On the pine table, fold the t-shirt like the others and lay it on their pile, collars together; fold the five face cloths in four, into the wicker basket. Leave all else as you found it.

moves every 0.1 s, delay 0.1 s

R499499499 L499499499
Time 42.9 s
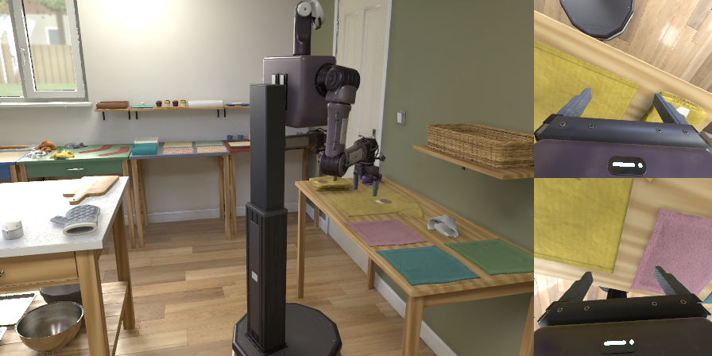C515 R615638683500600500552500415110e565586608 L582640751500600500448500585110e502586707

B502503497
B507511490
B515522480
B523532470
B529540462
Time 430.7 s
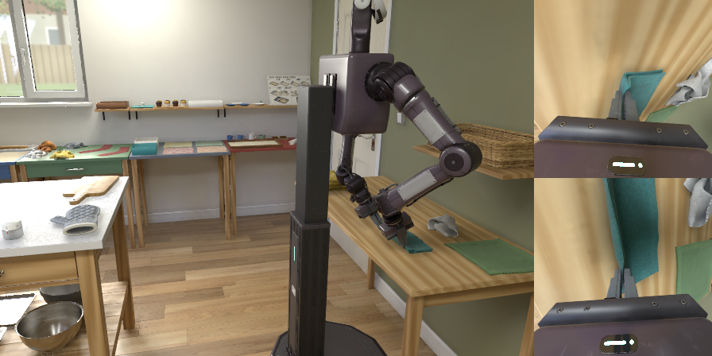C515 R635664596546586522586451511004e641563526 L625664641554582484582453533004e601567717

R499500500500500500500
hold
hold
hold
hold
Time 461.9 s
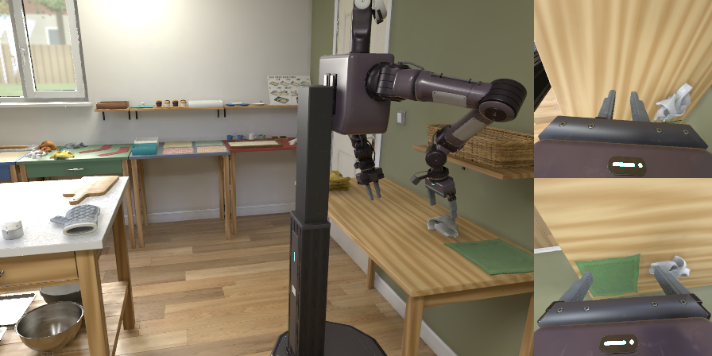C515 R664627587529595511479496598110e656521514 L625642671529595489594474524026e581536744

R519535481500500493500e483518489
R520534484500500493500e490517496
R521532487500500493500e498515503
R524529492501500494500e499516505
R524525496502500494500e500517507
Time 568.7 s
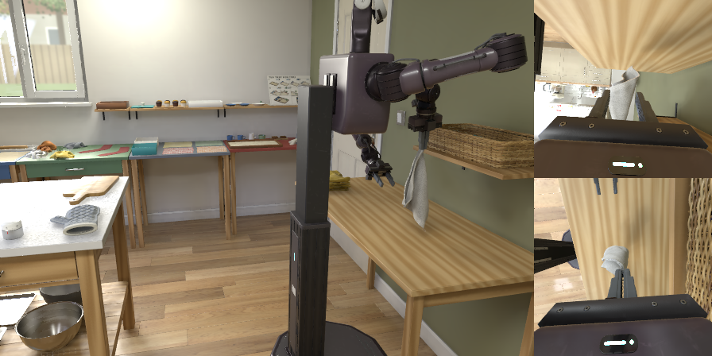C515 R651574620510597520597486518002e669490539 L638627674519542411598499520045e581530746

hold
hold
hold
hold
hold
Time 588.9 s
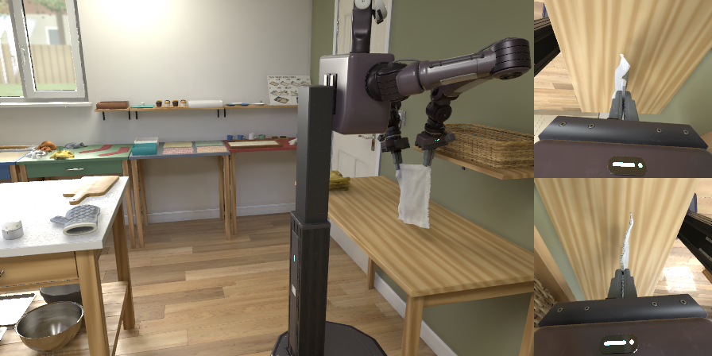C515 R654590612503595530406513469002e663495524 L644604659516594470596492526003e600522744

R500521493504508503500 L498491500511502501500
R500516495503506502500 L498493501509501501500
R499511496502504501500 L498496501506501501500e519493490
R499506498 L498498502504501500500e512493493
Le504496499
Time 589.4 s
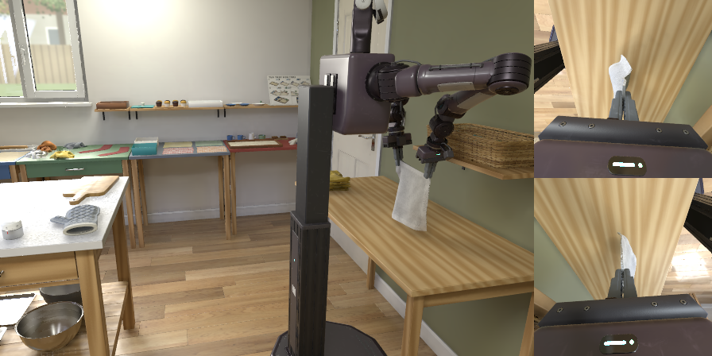C515 R654600609503593536402510482002e659504517 L644600659514598487597490522003e614519737

L498499501500500500500
R499499499 L498500501
hold
L499500501
hold
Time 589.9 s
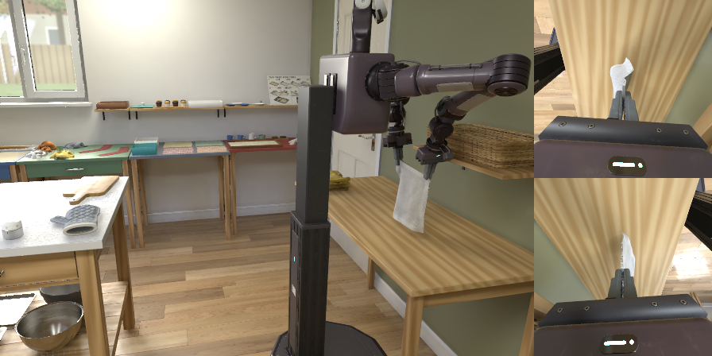C515 R654601609503593536402510483002e659505517 L644600660514598489597489522003e616518737

hold
hold
hold
hold
hold
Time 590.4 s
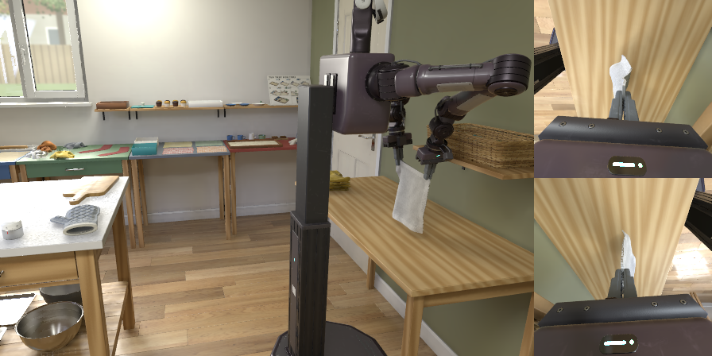C515 R654601609503593536402510483002e659505517 L644600660514598489597489522003e616518737

hold
hold
hold
hold
hold
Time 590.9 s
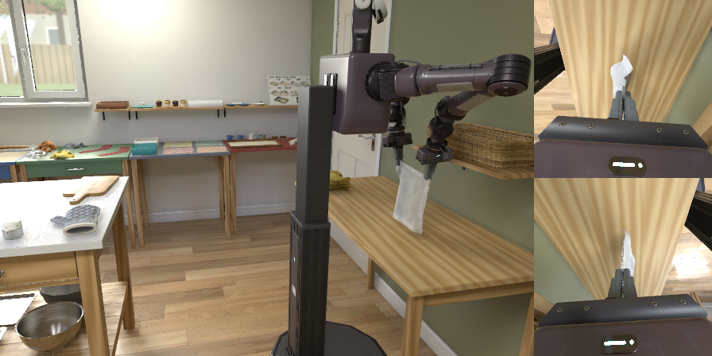C515 R654601609503593536402510483002e659505517 L644600660514598489597489522003e616518737

hold
hold
hold
hold
hold
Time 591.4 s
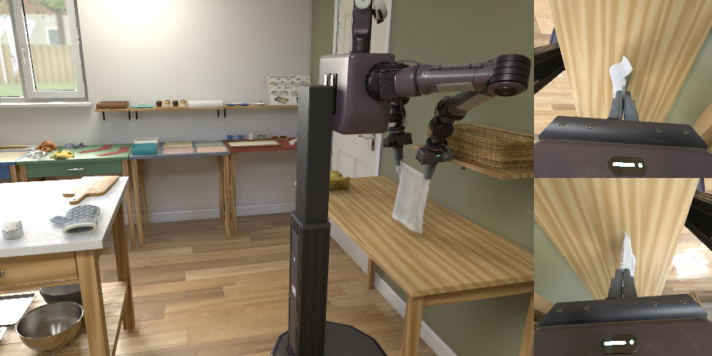C515 R654601609503593536402510483002e659505517 L644600660514598489597489522003e616518737

hold
hold
hold
hold
hold
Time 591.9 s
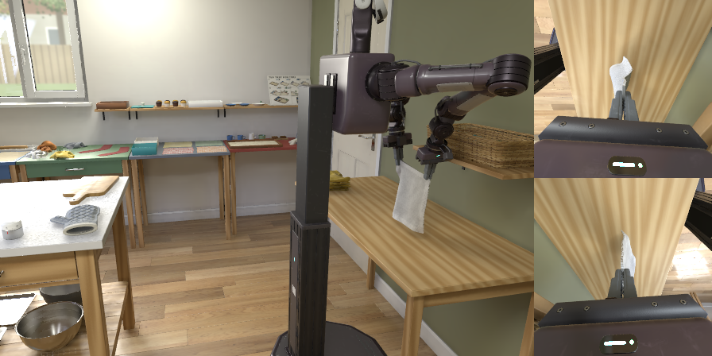C515 R654601609503593536402510483002e659505516 L644600660514598489597489522003e616518737

hold
hold
hold
hold
hold
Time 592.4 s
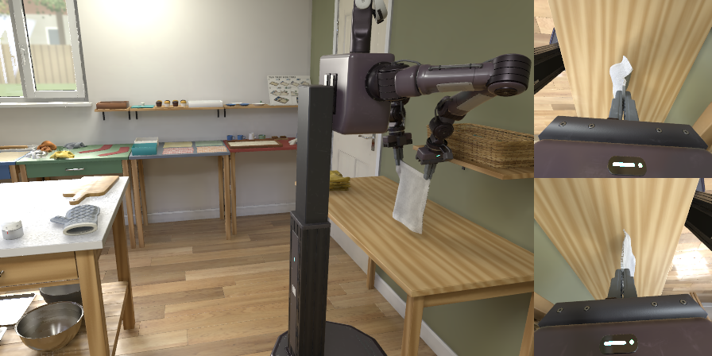C515 R654601609503593536402510483002e659505516 L644600660514598489597489522003e616518737

hold
hold
R502499503500501498500 L501500505501500498500
R505500507500502495500 L504501509503500495500
R509501511501503492500 L507502513504499493500
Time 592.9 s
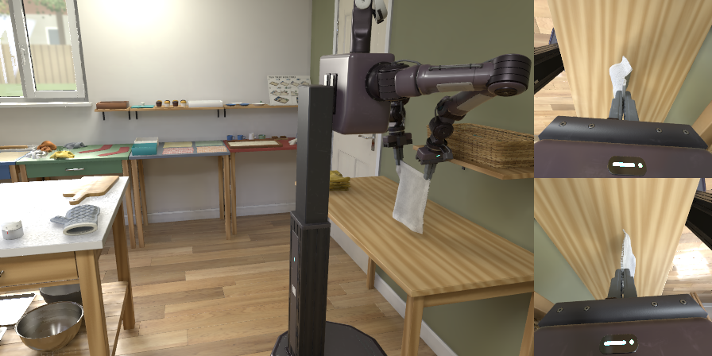C515 R655600610504593537402511483002e659505517 L644600660515598489597488522003e615518737

R512503513501504490500 L510504516505499491500
R514505511501504489500 L512505514506499490500
R514506508502504489500 L513507511507499490500
R513508504502503491500 L513509507507499491500
R512511502501503492500 L511511504507499493500
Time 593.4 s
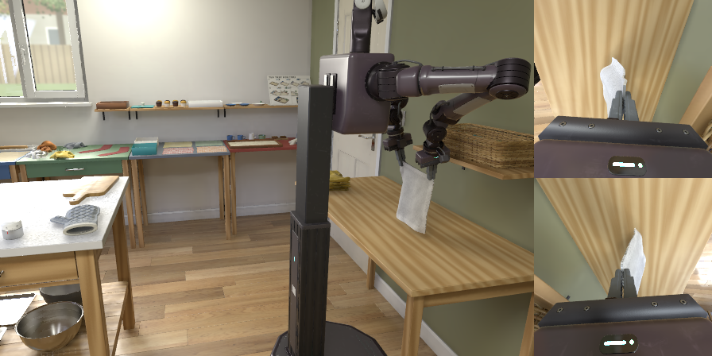C515 R661603616522590539404528490002e664508523 L651603667530595499593471522003e615520737

R510511501501502494500 L508511503506500495500
R507508501501501496500e499511498 L506509502505500496500
R503504500500501497500e499509498 L502506502
Re500505500 L499502501
hold
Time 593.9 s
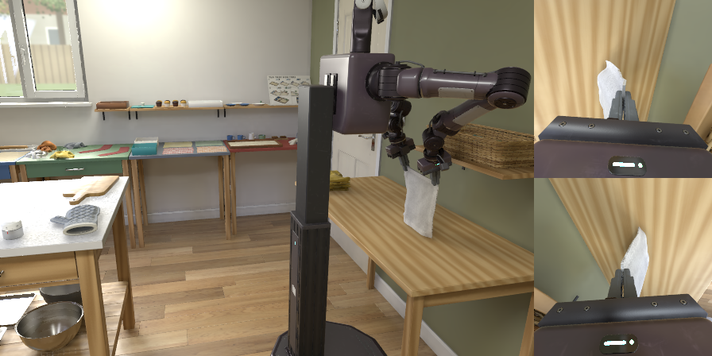C515 R666608617531586539407536494002e664513523 L655607668538592508590461519003e620523733

hold
hold
hold
hold
hold
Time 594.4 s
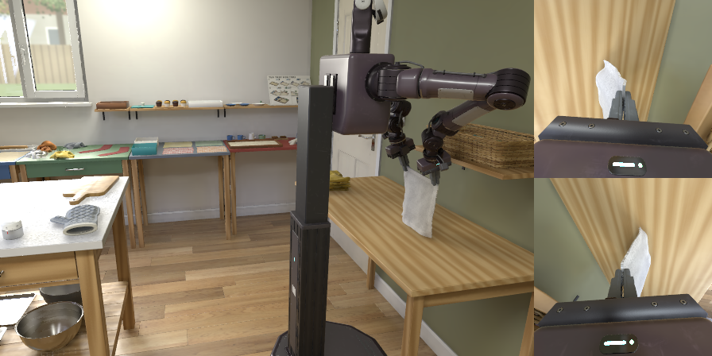C515 R666608617532586539407536494002e664514523 L655607668538592508590461519003e620523733

hold
hold
hold
R497503499 L496505500
R493508498 L493510500
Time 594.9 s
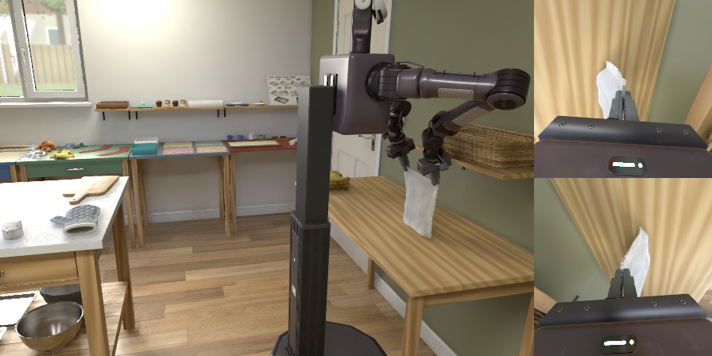C515 R666608617532586539407537494002e664514523 L655607668538592508590461519003e620523733

R488513498499499501500e499513499 L487514499500500501500
R483515497499499502500e496518496 L482516498500500502500
R478515495499499502500 L477516496500500503500
R474513493499499503500 L473515495499500503500e499507498
R471511493499499503500e492516493 L470513495499500504500e499508498
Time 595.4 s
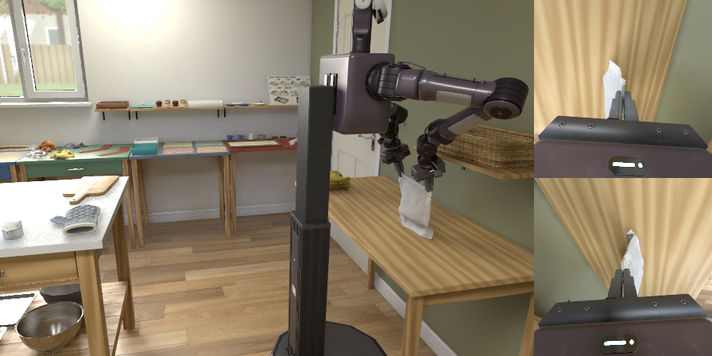C515 R659615616529588539406534493002e662521522 L648615667536593507591464519003e620527732

R470511494499498503500e490518492 L469512495499500504500e498510498
R471513494499498503500e491517494 L469514494499500503500
R473514494500499502500e489517493 L471516495499500503500
R475516495500499502500e491516495 L473517496499500503500
R475518495499499502500e495515499 L473519496498500503500
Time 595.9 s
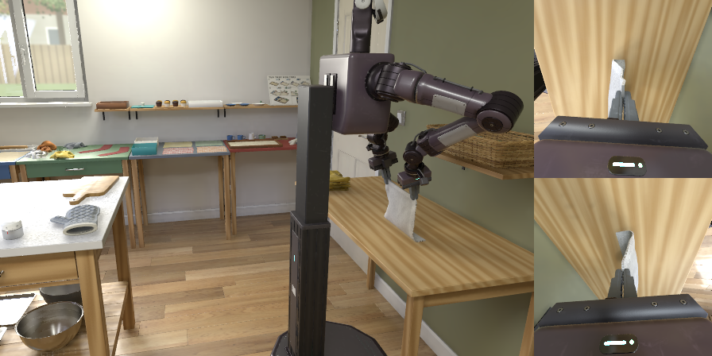C515 R644622612522590538404528491002e657530518 L633622663530595505593469520003e619533731

R475519495499499502500e491518498 L474520496498500503500
R476519495500499502500e489518497 L475521497498500502500
R477520495500499502500 L475521496498500502500
R478520495499499502500 L476521496498500502500
R478521495 L478522496499500502500
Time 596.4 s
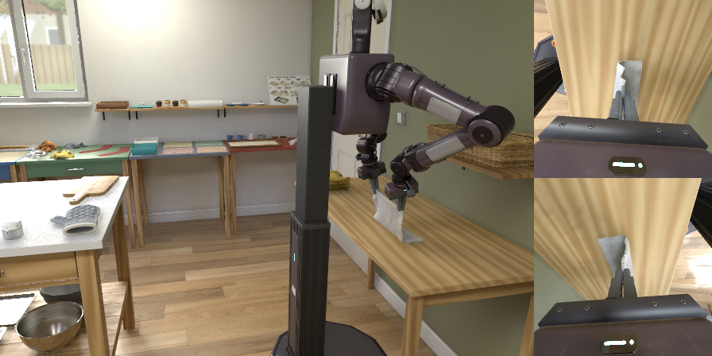C515 R631633610518591538403524489002e653539517 L621633660526596502594474520003e614538732

R479522496500499501500 L478523497499500502500e497507498
R480522496 L478523497498500501500e494508500
R481523496 L479524498e495510498
R481523496 L480524498499500500500e496513496
R481523497 L480524498498500501500e495514495
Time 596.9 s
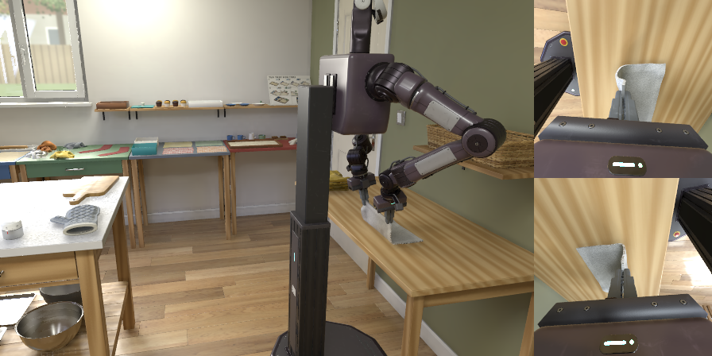C515 R620645607516591538403522488002e652548523 L610645658524597500595476521003e613542731

R482524497 L481525498498500500500e493517494
R483524497 L482525498498500500500e490518494
R484524497 L483524498498500500500e490518494
R486522497 L484522499498500500500e489516495
R490516498 L488517500e489513496
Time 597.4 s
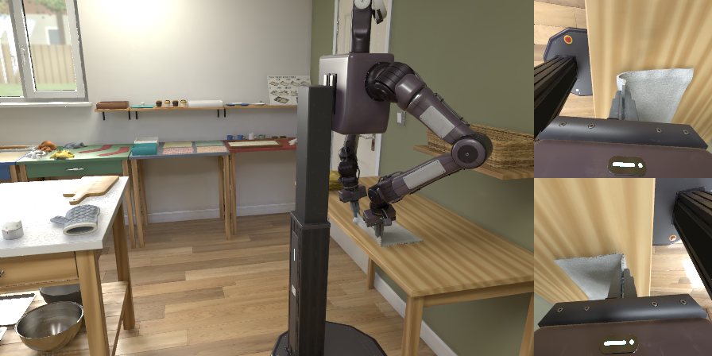C515 R611659605516591538403522488002e649558529 L601658656524597496595477522003e610552727

R493511500 L492512501e491508498
R496506500 L495506501500500500500e494504500
R499501501500500501500 L497502502
hold
hold
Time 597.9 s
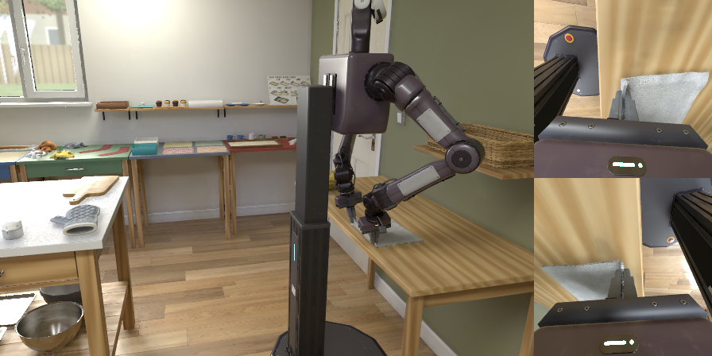C515 R607664605515591538403521488002e647561532 L598664655524597495595477522003e607556725

R501500500500499500526 L498501502500499500525
hold
hold
R500499501
hold
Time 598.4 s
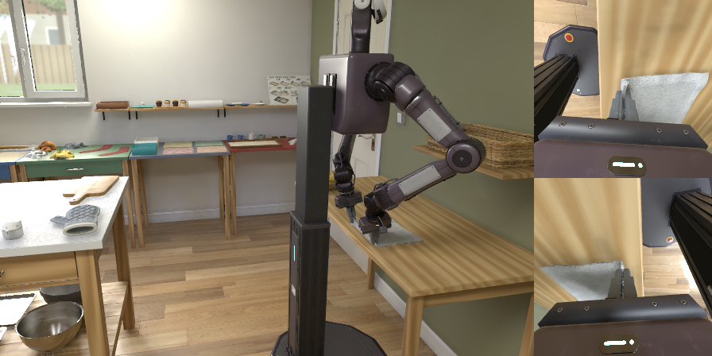C515 R608664605515591538403521487002e647561531 L598664655525597495595477523005e607556725

hold
L499500500
hold
hold
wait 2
R499500501 L499500500
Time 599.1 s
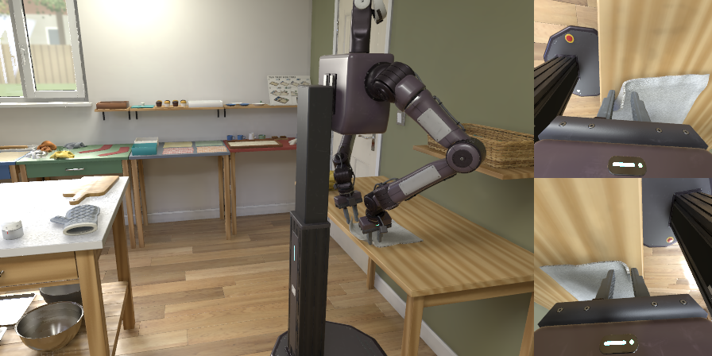C515 R608664605515591538403521487028e647561532 L597664656524597495595477523028e607556725

L498500501
R499500501
hold
hold
hold
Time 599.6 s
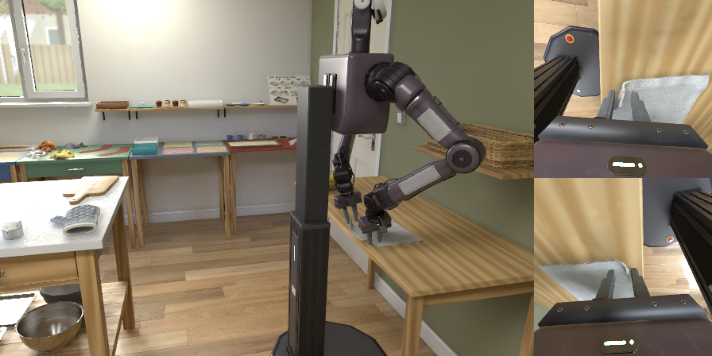C515 R608664606515591538403521487028e647561532 L597664656524597495595477523028e607556725

hold
R495499498 L495500499500500501500
R490499497499499502500 L490499497499501502500e490502504
R485498497499499504500 L485498496499501504500e483502508
R483496497499499505500 L481496497499500505500e480501509
R486494497499498505500 L486494498499500505500e482498509
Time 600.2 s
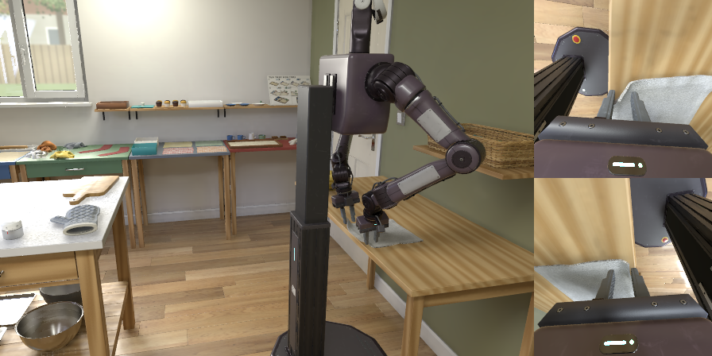C515 R603664604510592537402517486028e647561531 L593664655520598494596482522028e603557727

R492493498499498504500 L493493499499501504500e484495510
R497490499499499503500 L497490499499501504500e483494511
R500486499499499503500 L499486499499500504500e481492512
R500483500500498503500 L499483500499500503500e480491512
R500481500500499503500 L500481500500501502500e481491511
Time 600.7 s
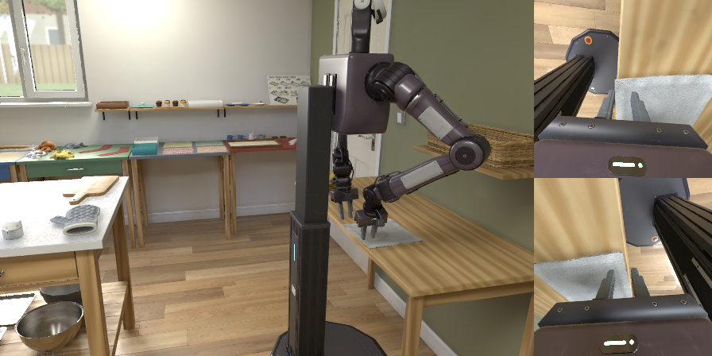C515 R601658604503593535402510483028e648558528 L590658655512599492597490522028e593554733

R500484500 L500484500500501502500
R500488500499499501500 L500488500
L501494500
hold
R500500500
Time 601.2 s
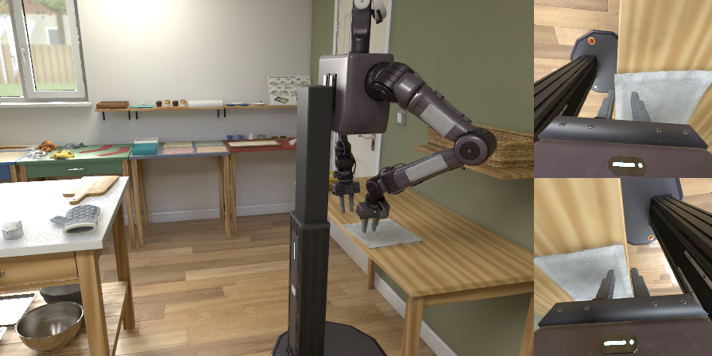C515 R601652604500594535402507481028e650554525 L590652655510599491598492521028e587550736

hold
R499499499500501500514 L499500500500500500514
R500499499500503501500
R501499500500506502500 L501499500
R503498501500511503500e490501490 L503497500
R504497501499514505500e485501484 L504497500500500501500
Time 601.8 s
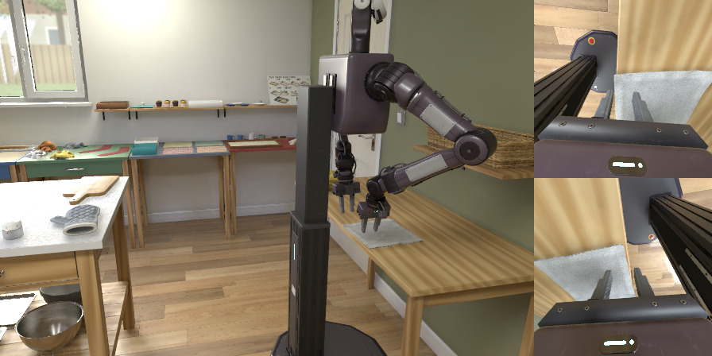C515 R602651604500594535401505486042e649553524 L591652655510599491597492521040e587550737

R504497500499516506500e487501487 L504497500
R505497500499518505500 L504497500
R505497501499518505500 L505497501499500500500
R505497501499518506500 L505497501
R505497501499518506500 L505497501
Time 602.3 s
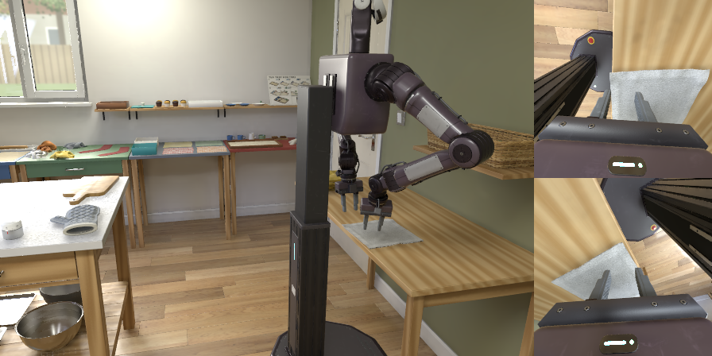C515 R604650604501594533402495517042e643554518 L594650655508599491598494521042e587549737

R505498501498518506500 L505497500
R505498501498518506500 L505498500500500501500
R505498501499518505500 L505498500
R505498501499518505500 L505499501
R505498502499518506500 L505499501
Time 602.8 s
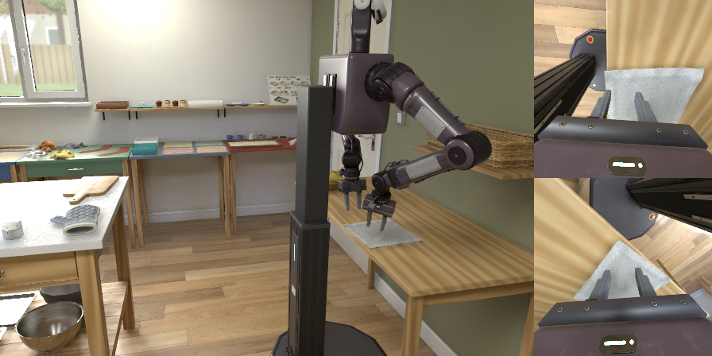C515 R608649605501595530415486550042e640555516 L597649656508599490598495521042e587549738

R505498502499518506500 L505499501
R505499501499518506500 L505498500499500500500
R505499501499517506500 L505498500
R505499501498517506500 L505499500
R505499501498518505500 L505500500500500501500
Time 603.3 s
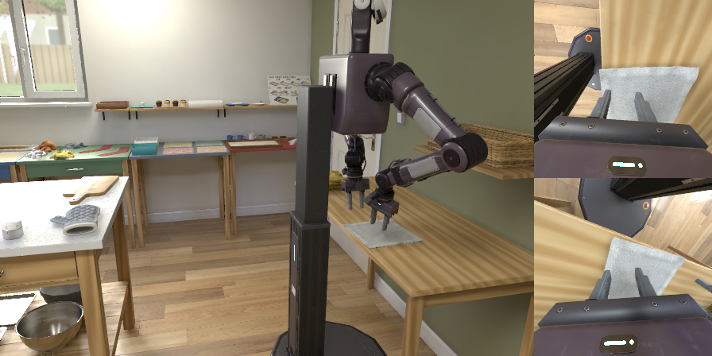C515 R611648606500596528438478576042e636556515 L600648656507599489598495521042e587548738

R505500502499518505500 L505499501
R505500502499518506500 L506499501
R505499501499518506500 L505499500
R505499501498518505500 L505500500
R505500501498518505500 L506500500499500500500
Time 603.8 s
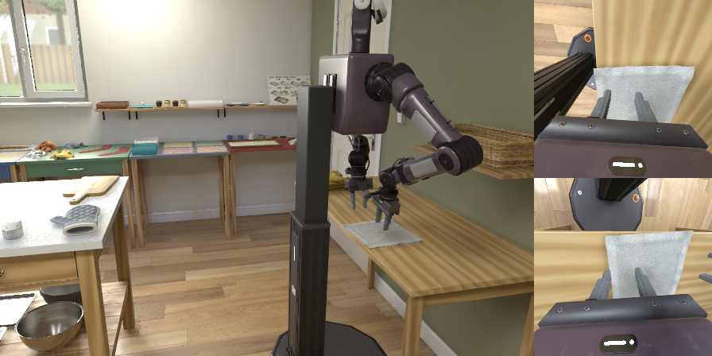C515 R614648607499597526470475592042e634558515 L604648656506599489598496521042e589549737

R506501502499519504500 L506500500
R506501502499519504500 L506500501500500501500
R506500502498518504500 L505500500
R505500502498518504500 L506501500
R506501502499518503500 L505501501
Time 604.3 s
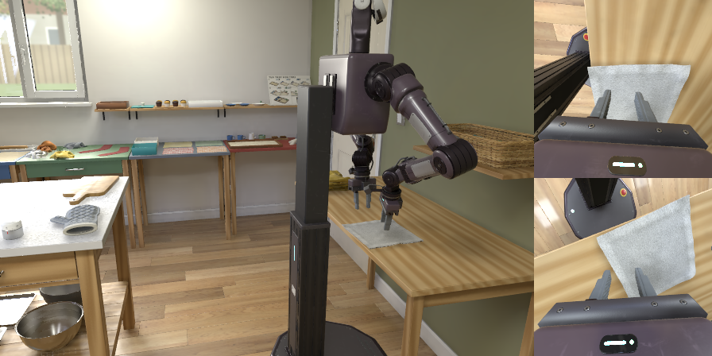C515 R618648608499597523507477597042e631561516 L607648657505599488598497521042e590549737

R505502502499519503500 L505501501
R505502502498519504500 L506502500499500500500
R506501502498518504500 L506502500
R506502502499518503500 L506502500
R506502502499518503500 L505502500500501501500
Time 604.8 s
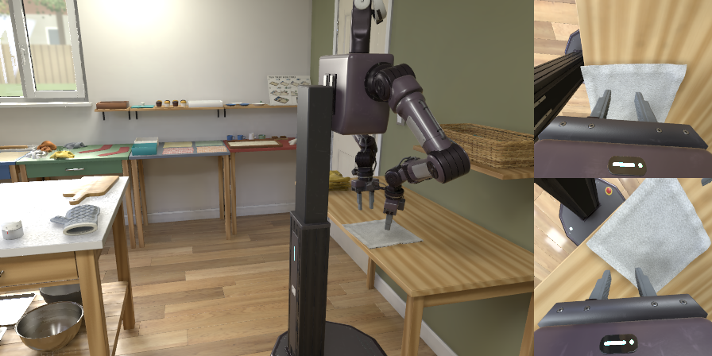C515 R622649610500598520542482589042e628564518 L611649657505599488598497521042e591549736

R506502502498518504500 L505502500
R506503502498519504500 L506502500
R506503502499519504500 L506503500
R506503503499518504500 L506503501e506499498
R506503503498518503500 L506503500499500500500e507499498
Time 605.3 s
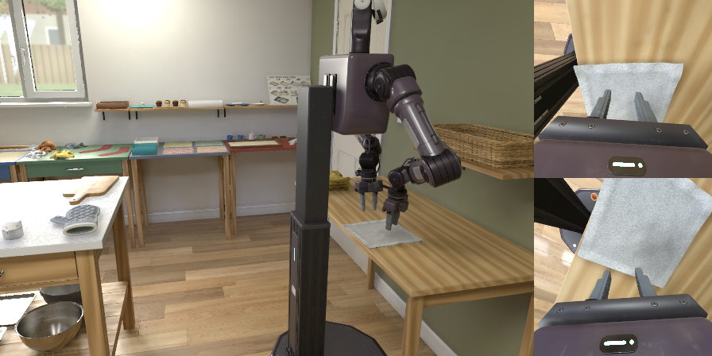C515 R625651611499598518572488569042e624568520 L614651657504599488598498520042e594551735

R506503502498518503500 L506503500
R506504502499518504500 L506504501
R506504503499518504500 L506504500500500501500
R505504502498518503500 L506503500
R505503502498516503500 L505503500
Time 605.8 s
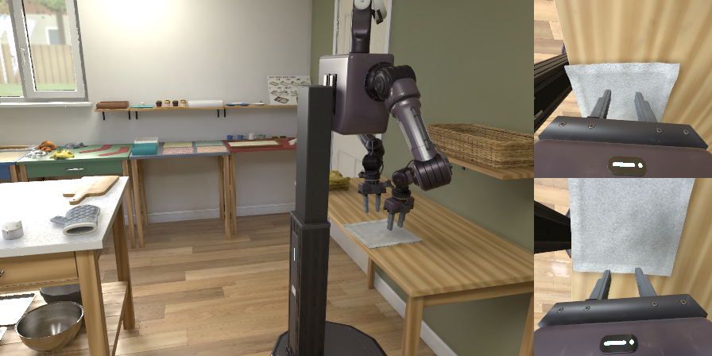C515 R629653613498599515591496540042e620573524 L618653658503599487598499520042e596551734

R504503502499512502500 L503503500
R502502501500508501500 L502502500
R501500500500504501500
hold
hold
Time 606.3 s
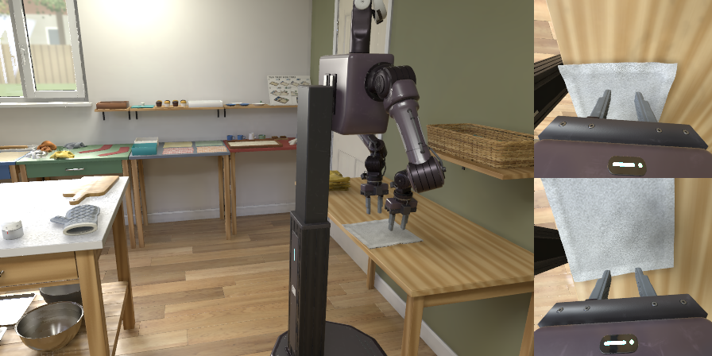C515 R631654614497599514598500521042e617575527 L620654658503599487598500520042e597551733

R499500499
hold
R499501500 L499500499
R498505501 L498505500500499500500
R497510502500499500500 L496511501500498500500
R497515502500497500500 L495515501500498500500
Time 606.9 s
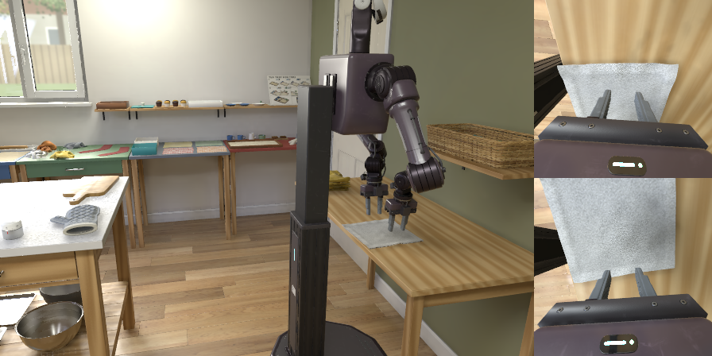C515 R631656614497599514598500521042e617575527 L620656658503599487598500521042e597552733

R496518503500497499500 L495518501500498500500
R496519503500497499500 L494519501500497500500
R496519503500497500500 L494519501500497499500
R497516503500498500500 L495516501500498500500
R497512502 L496512501500498500500
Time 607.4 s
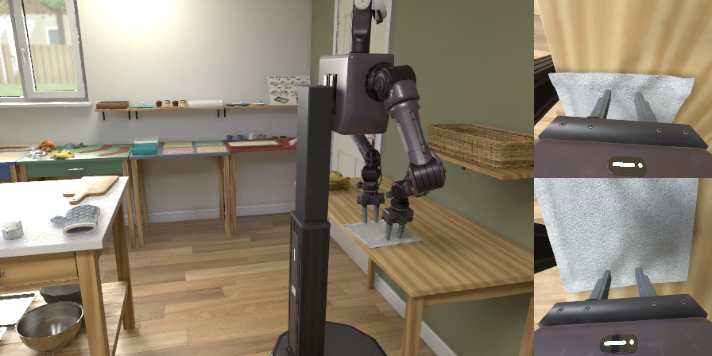C515 R629666616496599513596500527042e619576530 L617666659504599487597500526042e595555731

R498506500501499500500 L498506500
R499502499 L498502500
hold
hold
R499502499499500500490 L498502500500500500490
hold
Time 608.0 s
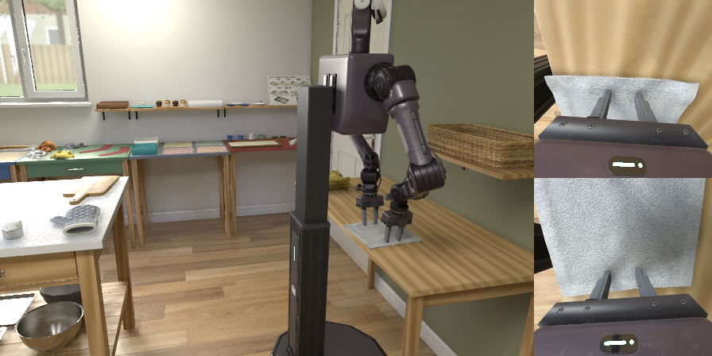C515 R629668616496599514596500528042e619576531 L617668659504599487596500528042e595556730

hold
hold
R499502499500500500497 L499502500500500500497
hold
hold
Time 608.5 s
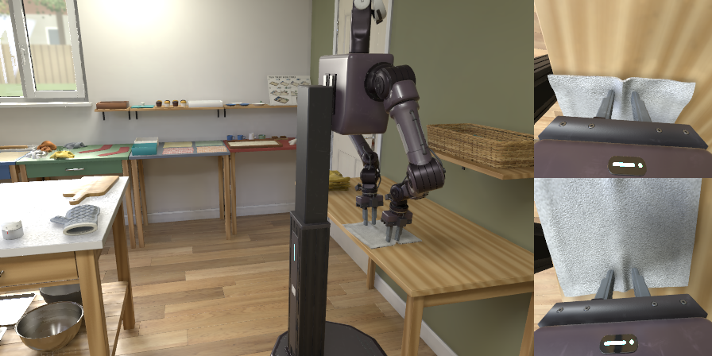C515 R629668616496599513596500528030e619577531 L617668659504599487596500528029e595556730

hold
hold
hold
R499502499500500500490 L499502501500500500490
L499502501500500500490
L499502500500500500490
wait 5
R499502498500500500490 L500502501500500500492
R499502498500500500490
R499502499500500500490 L500502501500501500492
